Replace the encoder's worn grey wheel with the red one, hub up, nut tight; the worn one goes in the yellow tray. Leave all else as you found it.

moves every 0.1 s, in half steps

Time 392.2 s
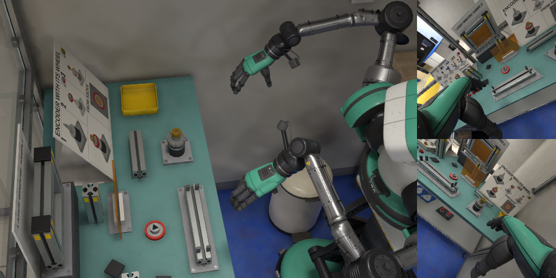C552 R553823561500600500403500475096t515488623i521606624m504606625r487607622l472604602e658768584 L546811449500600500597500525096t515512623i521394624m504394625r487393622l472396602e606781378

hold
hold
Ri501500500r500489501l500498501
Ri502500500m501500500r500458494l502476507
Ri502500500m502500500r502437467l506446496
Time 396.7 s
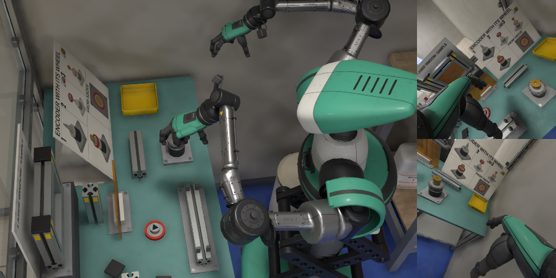C552 R536823600500600500400500503096t515488623i523606624m506606625r490540566l479539560e643769593 L498811494500600500600500497096t515512623i523394624m506394625r490460566l479461560e536781410

Re503552524
Re502562526
Re497562525
Re494560523
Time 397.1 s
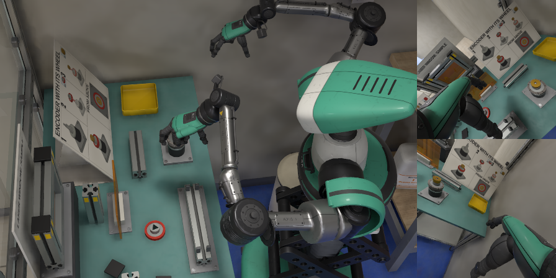C552 R536823600500600500400500503096t515488623i523606624m506606625r490540566l479539560e644781598 L498811494500600500600500497096t515512623i523394624m506394625r490460566l479461560e536781410

Re491558520
Re490556518
Re487554515
R500498500e485554514
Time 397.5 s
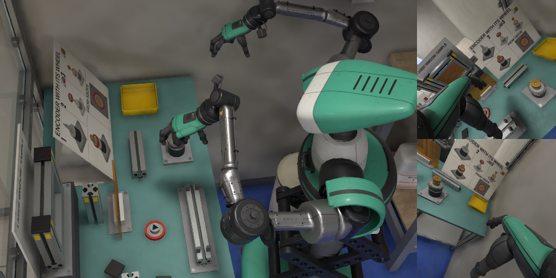C552 R536823600500600500400500503096t515488623i523606624m506606625r490540566l479539560e642793602 L498811494500600500600500497096t515512623i523394624m506394625r490460566l479461560e536781410

Re482550512
Re483550510
Re480546508
Re483546507
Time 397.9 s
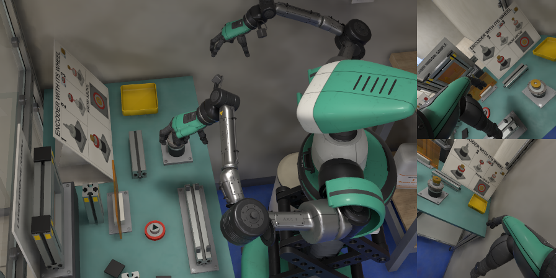C552 R536823600500600500400500503096t515488623i523606624m506606625r490540566l479539560e638804604 L498811494500600500600500497096t515512623i523394624m506394625r490460566l479461560e536781410

Re481542506
R500496500e479542502
R500500500501500498500e478544504
Re473542503
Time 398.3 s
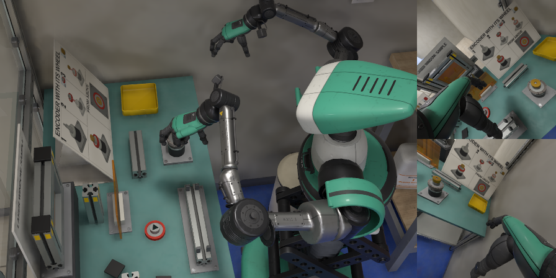C552 R536823600500600500400500503096t515488623i523606624m506606625r490540566l479539560e634813605 L498811494500600500600500497096t515512623i523394624m506394625r490460566l479461560e536781410

R498498496502502501500t500503501i500494501m500497500e476538500 L501498498t500497501i500506501m500503500
R493502485500510500500t500508501i500489501m500492500e479520502 L505508486500508500500t500492501i500511501m500508500
R482504470500522500500t500512501i500486501m500488500 L509514472500516500500t500488501i501514501m500512500
R464506446500540500500t500511500i501490500m500488500 L514522456501524498500t500489500i501510500m500512500
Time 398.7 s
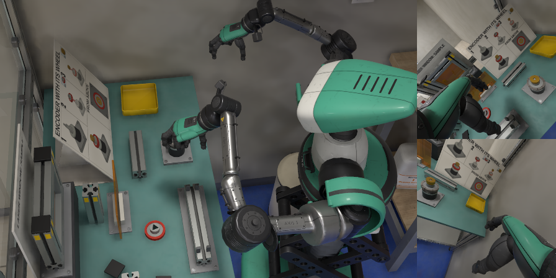C552 R533823596500600500401500515081t515498624i523592626m506596625r490540566l479539560e629817605 L500813491499600500599500489081t515502624i524408626m506404625r490460566l479461560e536782406

R452508425500554500500i501496500m500490500 L518528447501530498500i500504500m500505500
R446510414500562500500t500505500i500498500m500495500 L519530440500534500500t500495500i500502500m500505500
R443512410500566500500t500507500i500497500 L519530440500536500500t500494500i500502500
R441512410501568503500t500515500i499493500m500495499r500501498l500500498 L519530440500536500500t500484500i499508500m500508499r500500498l500500498
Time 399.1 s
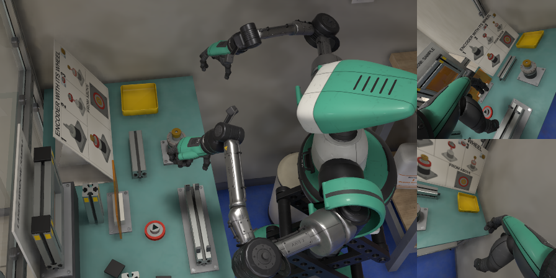C552 R523825580501600500414501551069t515505624i524588626m506589625r490540566l479539560e612804611 L503818480499600500595501468070t515495624i524411626m506410625r490460566l479461560e542790389

R439512409501568503500t500501500i500500499m500499500r500501500l501500500 L517530444500534500500t500497500i500501500m500501500r499500500l501500500
R440512407499568502500t500496500i500502500e333410460 L516524453499526497500t500504500i500498500r500500501
R440510407500568500500r500500501l500500501 L512518465499520497500m500498501r500500501l500500501
R439508409500568500500e351418413 L506510480
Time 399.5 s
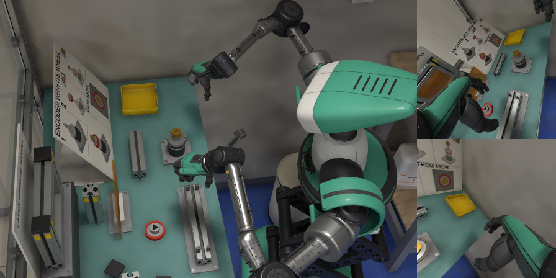C552 R510828561500600500449500586067t515506624i524588625m506588625r490541566l479539560e578786604 L506823470500600500586500449067t515494624i524412626m506411625r490460566l479461560e551795377

R440512407498568499500e369422394 L502504494500504500500
R441510410499568502500e391426380
R442512411501566503500e407438367
R448518417502564501500e424454367 Le501494498
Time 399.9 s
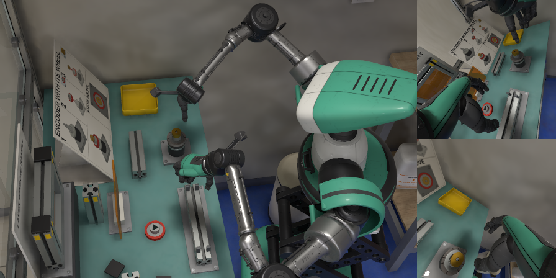C552 R497831542501600500497500600068t515506624i524588626m506588625r490541566l479539560e554771579 L506824469500600500585500448068t515495624i524412626m506411626r490460566l478461560e552796376

R455522428499562502500e440474376
R470530452499550502500e462496415
R484536477499538502500
R495528494499524502500
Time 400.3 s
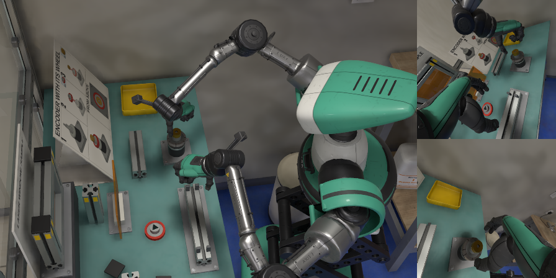C552 R490838531500600501537499593068t515506624i524588626m506588625r490541566l478539560e544770559 L506824469500600500585500448068t515495624i524412626m506411626r490460566l478461560e552795376

R498516499499512502500
R502506501
hold
hold
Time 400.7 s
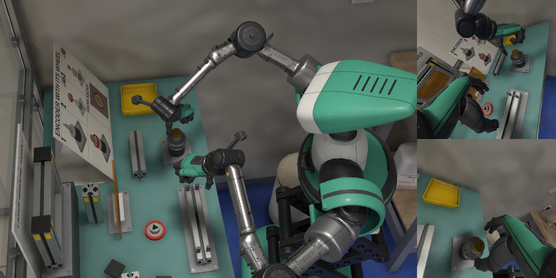C552 R490839531500600500540500592068t515506624i524588626m506588625r490541566l479539560e543771559 L506824469500600500585500448068t515495624i524412626m506411626r490460566l478461560e552795376

hold
R502508501t500504500i500498500m500497500
R504520501t500509500i500492500m500492500
R506530499t500513500i500489500m500488500
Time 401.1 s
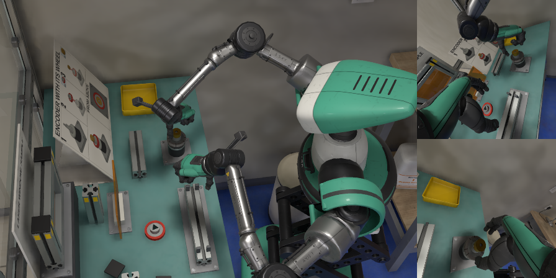C552 R491841531500600500540500592061t515509624i524585626m506585625r490541566l479539560e543772559 L506824469500600500585500448068t515495624i524412626m506411626r490460566l478461560e552795376

R506532499t500512500i500489500m500488500
R503528499t500510500i500488500m500488500
R502520501t500509500i500488500m500488500
R500512500t500509500i500489500m500493500
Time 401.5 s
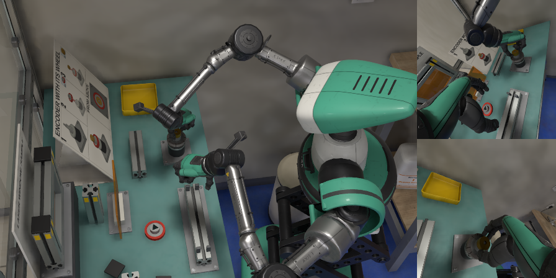C552 R491847531500600500539500592031t515523624i524570626m506569626r490541566l479539560e542775559 L506824469500600500585500448068t515495624i524412626m506411626r490460566l478461560e552795376

R500506500t500505500i500494500m500495500
Rt501509497i499495498m500495498r500500499l500500499
R502502501500498500500t503531488i498485494m499485493r500500497l501500498
R502502501500484500500t506548474i496475489m499477487l501500497
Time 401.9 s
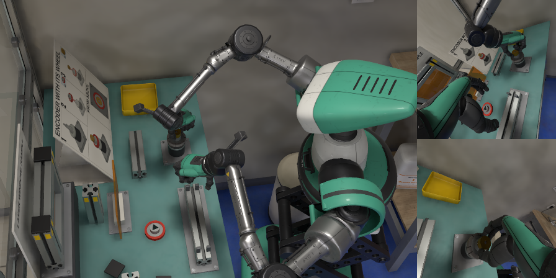C552 R491848531500600500538500593023t515526624i524565625m505564624r490541564l479539558e542775559 L506824469500600500585500448068t515495624i524412626m506411626r490460566l478461560e552795376

R502500501500470500500t508551470i496473488m499476487r500500497
R499500502500464500500t509552469i496470487m499475487r500500497l501500497
R499500502500462500500r500500497e512482511
R495500504500462500500t504547474i494473489m498480491r500500497l500500498
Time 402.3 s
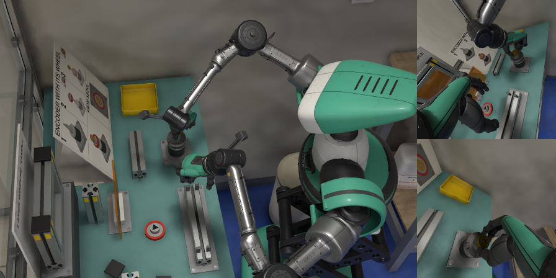C552 R493848531500600500513500599020t520527624i527565625m507559623r491540561l479539555e544773562 L507824469500600500585500448068t515495624i524412626m506411626r490460566l478461560e552795376

R492500502500460500500t500542480i494476491m498486494r500500497l500500498
R490500500500460500500t497535485i493481493m498491496l500500498
R492500502500460500500t495528490i492485495m499494498r499501497l500501498
R494500501500460500500t494519494i496487496m502498499l500501498
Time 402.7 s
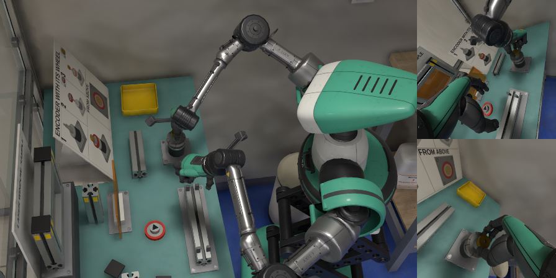C552 R492848531501600500489500599021t521527624i525567626m504560624r490540558l479539553e546771566 L507824469500600500585500448068t515495624i524412626m506411626r490460566l478461560e552795376

R494500501499460502500t492510497i498491498m502501500r500501497l500501498
R497500501499460502500t491508498m501500500l500501498
R500500500500460500500t491515496i499489497m501495498r500501499e518490523
R501500498500460500500t493526491i498485495m500489495r499502500l500501500
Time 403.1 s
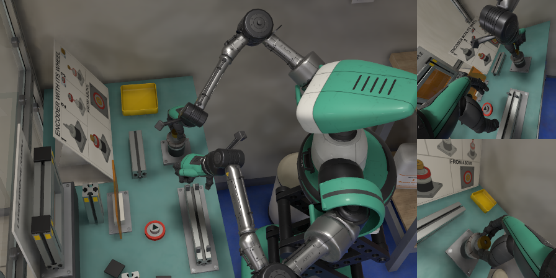C552 R491848531500600500461500592024t515526624i524566626m506564625r490541555l478541550e549769571 L506824469500600500585500448068t515495624i524412626m506411626r490460566l478461560e552795376

R501500498500460500500t502538484i497478492m499483492e517504531
R501500498500462500500t503540482i497477491m499482492e514520539
R500498500500462500500t503542480i496475490m500481491
R500498500500462500500t501541481m500482492
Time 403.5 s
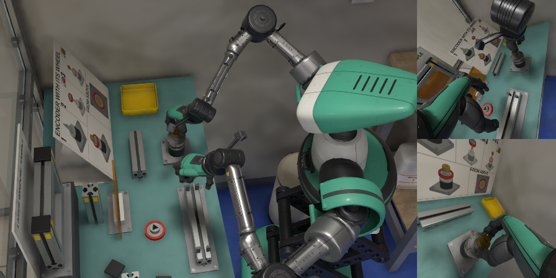C552 R492848531500600500435500576022t519527624i523566626m507562625r490543556l478542551e553771578 L506824469500600500585500448068t515495624i524412626m506411626r490460566l478461560e552795376

R499498497500466500500t498537484i497477491m499485493
R499500497500474500500t494530489i499481494m499489496r500501498l500501499
R499500497499480502500t491522493i500485496m501493498r500501499
Rt490521493i498486496
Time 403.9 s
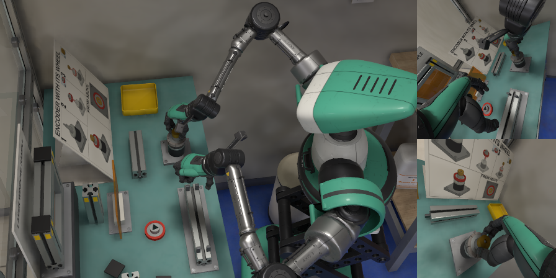C552 R491848531500600500423500564023t518527624i524566626m506563625r490544555l478543550e556772582 L506824469500600500585500448068t515495624i524412626m506411626r490460566l478461560e552795376

R499500497t490517495i498486496m501494498
Rt492515495i498488496m501494497l501499501
Rt496516495m500493497
R504500501501498498500t501520494i498488496m500489496r500500501
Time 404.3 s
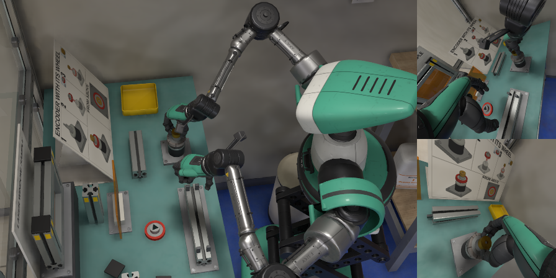C552 R491848531499600500422499563023t510527624i525564625m506565626r490544555l478542550e556772582 L506824469500600500585500448068t515495624i524412626m506411626r490460566l478461560e552795376

R504498501501484498500t505527491i497485495m499485494
R502498501498468499500t506532488i496482494m499483493
R500498500498452499500m499482492e530528545
R500498500500438500500t506532488m499483493
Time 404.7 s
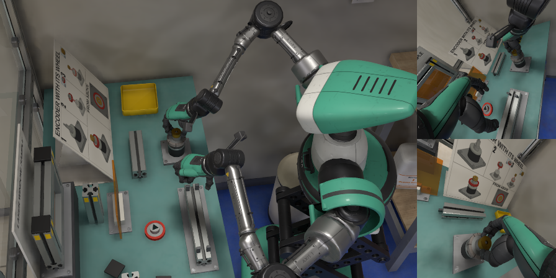C552 R491848531500600500408500540022t511527624i525564625m506564625r490544556l478542551e559775587 L506824469500600500585500448068t515495624i524412626m506411626r490460566l478461560e552795376

R502498501500418500500t506531489m500484494
R502498501498402499500t506528490i497485494m500486494e561530557
R502498501498402499500t506525492i497486495m500488495
R502498501500410500500t505522493i497487496m500489496
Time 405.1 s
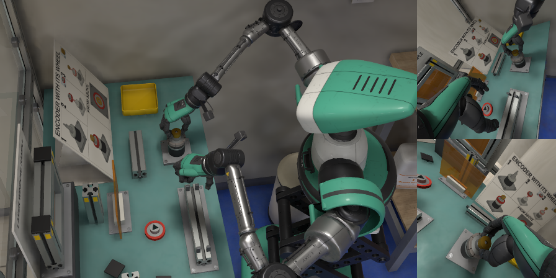C552 R491848531500600501402501482023t512527624i525564625m506564625r490544556l478542551e570781598 L506824469500600500585500448068t515495624i524412626m506411626r490460566l478461560e552795376

R502498501499416502500t504520494i497488496m500490496
R500498500497418501500t503519494
R501498498498418499500m500491497e491542506
R501498498498414499500t502521494i498486496m500490496e477556498 Le500502500
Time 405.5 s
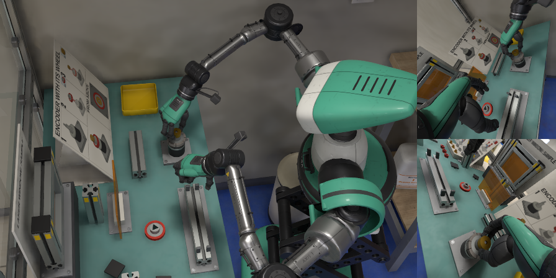C552 R491848531500600501435500424023t514526624i524565626m506564625r490544556l478542551e571788601 L506824469500600500585500448068t515495624i524412626m506411626r490460566l478461560e552795376

R502498501498406499500t503526491i498484495m500488495e461558485
R502498501500400500500t504530489i497482494m499486494
R503498499500394500500t504529490
R503498499500390500500
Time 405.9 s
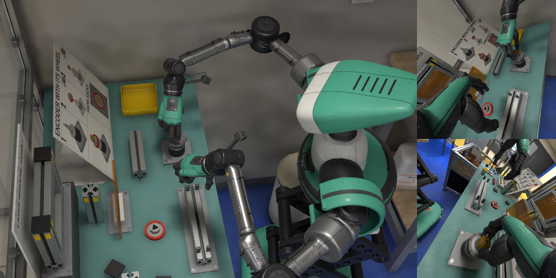C552 R491848531500600500493500400023t515527624i524565626m505564625r490544556l478542551e561797595 L506824469500600500585500448068t515495624i524412626m506411626r490460566l478461560e552796376

R500498500500390500500t504527491i497483494m500487495e423506429
R500498500502390501500t503526491i497484494m501488495
R502498501502390501500t502524492i498485495m501490496e433490414
R501498503503390499500t501523493
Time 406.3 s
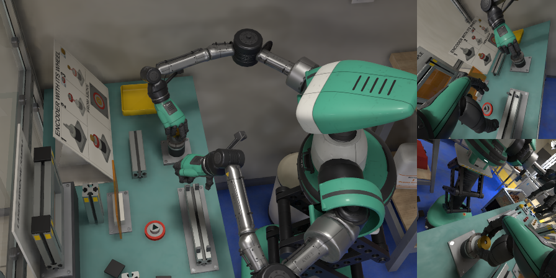C552 R491848531500600499574500433023t515526624i524565626m506564626r490544556l478542551e547798580 L506824469500600500585500448068t515495624i524412626m506411626r490460566l478461560e552796376

R501498503503392499500t501522493m500491496e452486415
R501498503503392499500t502521494i497486495e463478423
R499498502503390502500e475458434
R499498502503410502500e488448450
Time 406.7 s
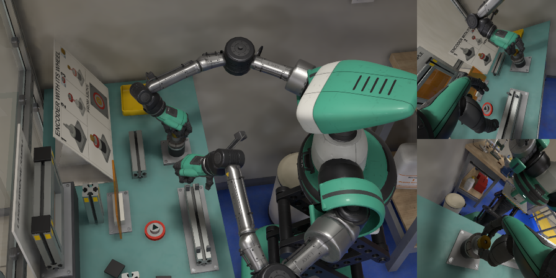C552 R491848531500600499600500505023t516527624i524566626m506564625r490544556l478542551e539793564 L506824469500600500585500448068t515495624i524412626m506411626r490460566l478461560e552796376

R499498504503446499500t502523493i497484495m500489496
R498498503503476499500t502526491i497483494m500488495
R498498503502492501500t502527491m499487495
Rt503526491i497483494
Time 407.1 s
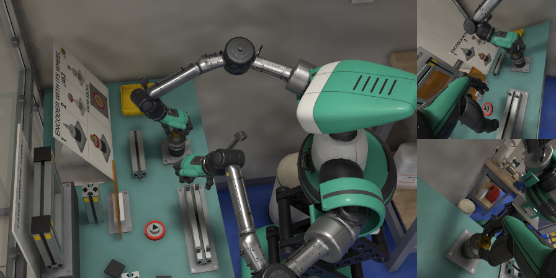C552 R491848531501600500598499522023t515527624i524565626m506564625r490544556l478542551e538789560 L506824469500600500585500448068t515495624i524412626m506411626r490460566l478461560e552796376

Rt503527491
hold
Rt502514497i498491498m501493498
R497498501501504503500t500499500i500499500m501500500
R498500499501512503500i500501500m500501500
R498500499500522500500t500498500i500501500m499501500e500498500
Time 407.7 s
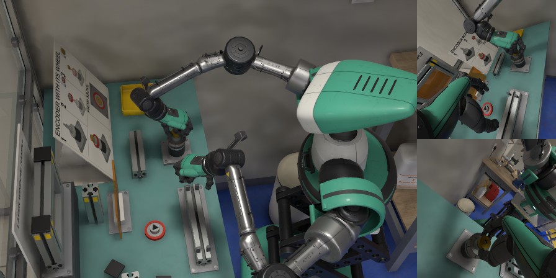C552 R491848531500600500599500517027t514525625i525567626m506566626r490544556l478542551e538789560 L506824469500600500585500448068t515495624i524412626m506411626r490460566l478461560e552796376

R498500499500546500500i500501499m499501499
R498500499499582502500t500497499i500502499m500502499
R500502500499606502500t500495500i499506499m501508499r500498503l500499503e524506560
R501500503499614502500i499506500m501507500r500499503
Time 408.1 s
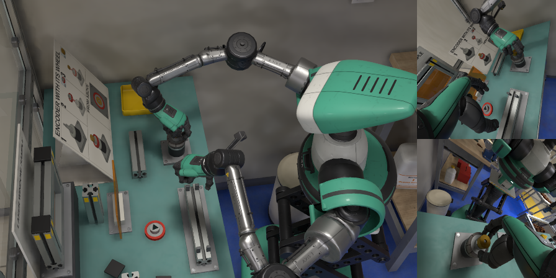C552 R490848530500600501591501458036t514521624i524572625m506571625r490542558l478541552e540790567 L506824469500600500585500448068t515495624i524412626m506411626r490460566l478461560e552796376

R503498502499616502500i499504500m501504500r500498506l501498506e548494589
R503498502497616501500t501500500i500500501r500499504
R503498499497616501500i500499500r500500504l500500503e571488591
R502498501497616501500r500500502l500500502
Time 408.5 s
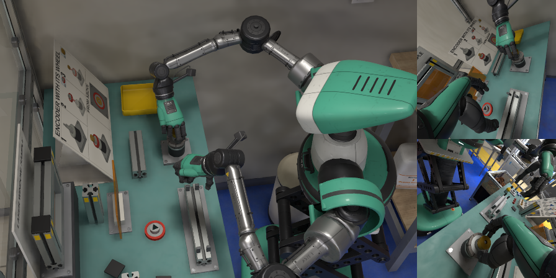C552 R491848531500600501539501408038t515520624i524574626m506573625r490541563l479539557e552788585 L506824469500600500585500448068t515495624i524412626m506411626r490460566l478461560e552796376

R503498499497614501500r500500502l500500502e581482573 Le501500498
R503500499499614502500
R503498499498608503500r500500502e568470542
R503500499498596503500r500499501
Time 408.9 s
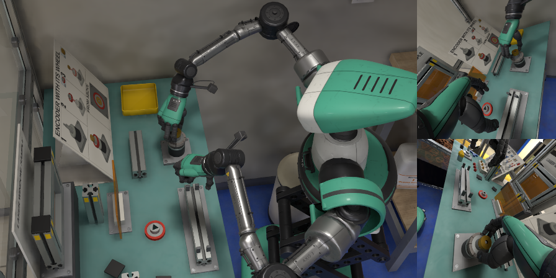C552 R491848531501600501459501409038t515520624i524573625m506573625r490541565l478539559e567784597 L506824469500600500585500448068t515495624i524412626m506411626r490460566l478461560e552796376

R504498498498586503500r500499501
R504500498499578502500
R502498497499574502500e512474496
R502498497500572500500e500502500
